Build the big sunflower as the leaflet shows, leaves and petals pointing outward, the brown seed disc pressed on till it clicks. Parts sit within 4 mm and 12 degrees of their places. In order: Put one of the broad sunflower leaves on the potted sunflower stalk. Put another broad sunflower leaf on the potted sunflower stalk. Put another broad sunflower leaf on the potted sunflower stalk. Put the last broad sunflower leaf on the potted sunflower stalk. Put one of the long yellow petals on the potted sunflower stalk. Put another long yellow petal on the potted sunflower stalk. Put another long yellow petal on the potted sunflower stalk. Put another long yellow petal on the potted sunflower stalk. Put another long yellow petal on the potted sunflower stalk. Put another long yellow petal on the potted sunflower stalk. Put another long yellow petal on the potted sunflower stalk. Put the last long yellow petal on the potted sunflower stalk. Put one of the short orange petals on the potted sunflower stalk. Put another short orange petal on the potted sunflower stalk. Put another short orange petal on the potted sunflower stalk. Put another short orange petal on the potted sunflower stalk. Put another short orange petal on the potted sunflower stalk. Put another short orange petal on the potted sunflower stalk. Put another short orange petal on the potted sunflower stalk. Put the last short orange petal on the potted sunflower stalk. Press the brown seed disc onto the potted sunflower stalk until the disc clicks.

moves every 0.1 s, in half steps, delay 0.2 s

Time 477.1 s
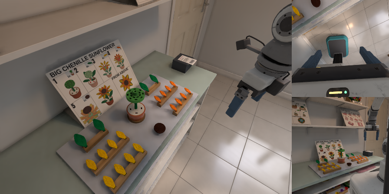C545 R572583325500600501585500552110e597485245

hold
B503500503
B510500510
B519500522
B528501535
B537501548
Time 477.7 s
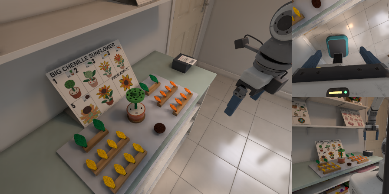C545 R570583327499600501585500553110e596485246

R498500499 B543502558
B548503567
B550504572
R500500500 B550505575
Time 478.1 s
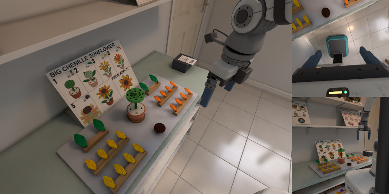C545 R552583336499600501580500560110e586485257

B547505571
B542506564
B535507554
B526508537
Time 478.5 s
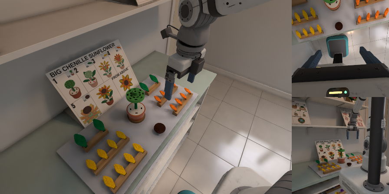C545 R525583343499600501570500572110e571485270

B516510515
R503498500
hold
R504498499
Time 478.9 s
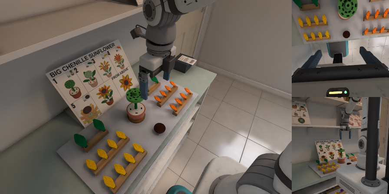C545 R509584344500600501562500579110e561485277

hold
hold
hold
hold
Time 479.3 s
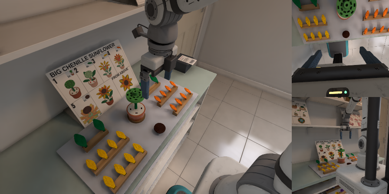C545 R510583345499600501562500578110e561485278

R489496503500500500460 B500500500
R473494508500500500460
R448500511500500500460
R427512513
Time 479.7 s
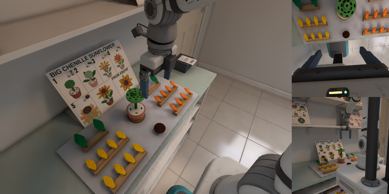C545 R508583345499600501562500578110e560485278

R408534512
R401558508
R405576504499500499500
R412584499496498496460
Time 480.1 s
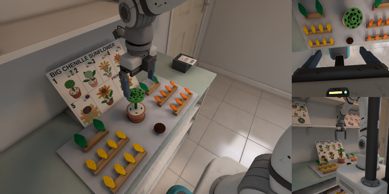C545 R493587347500600501562500578109e552487286

R419590498493498493460
R424596499491498492463
R426598499493498490500
R429598499493498490500
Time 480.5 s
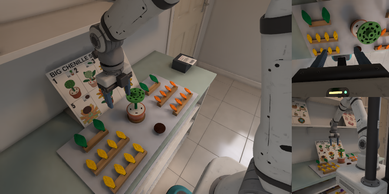C545 R475605347504600497562500579073e534494298

R428598500493498490500
R429596504493498493500
R431588509496500496500
R435574513499500499500
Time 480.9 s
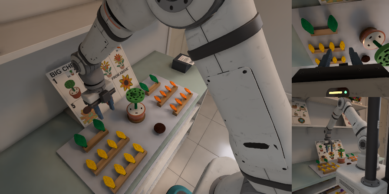C545 R460625347512599491560500580049e514508309

R448552514
R462530516
R479512513
R490504507500500500500
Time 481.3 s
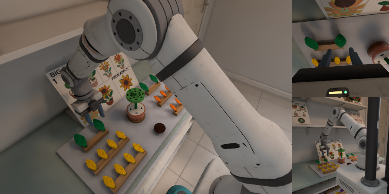C545 R447639350514598490560500580049e501523315

hold
hold
hold
hold
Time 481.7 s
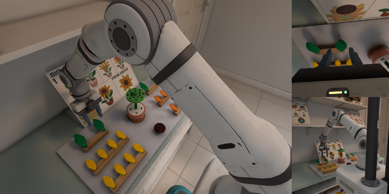C545 R445640351514598490560500580049e498527316

R503514500
R506530500
R507540501
R504540501
R503534500
